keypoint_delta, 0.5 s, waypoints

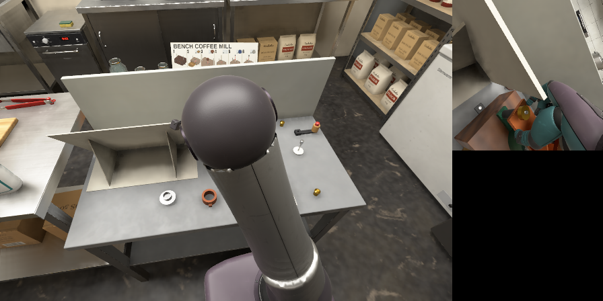R -51 559 576, 28 95 10, -36 0 93, 32, tips 15 14 125, 15 79 126, 6 43 74, -10 40 66, -21 40 60. Base. Head -9 50. Camera 1483, 0 77 64, 100 0 0

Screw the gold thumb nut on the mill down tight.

R501499495505501523471501513t500499500i500501500m501501501r500500500l500499500 B500500500
